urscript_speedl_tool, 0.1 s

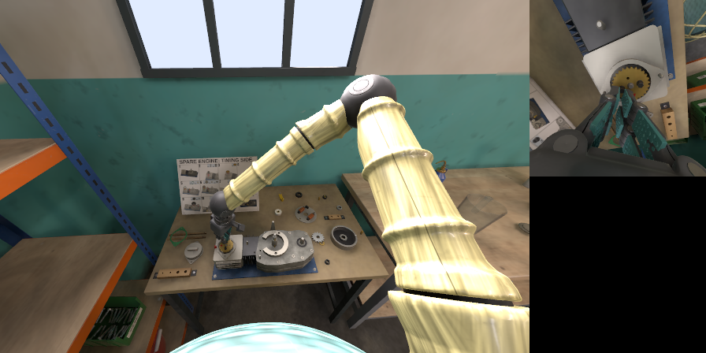R -175 647 427, -17 98 12, -56 0 -83, 7. Camera 1577, 0 61 79, 100 0 0

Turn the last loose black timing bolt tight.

speedl(in_tool([-0.006, 0.006, 0.001, 0.06, -0.05, -0.02]), a=5)
rq_move(205)
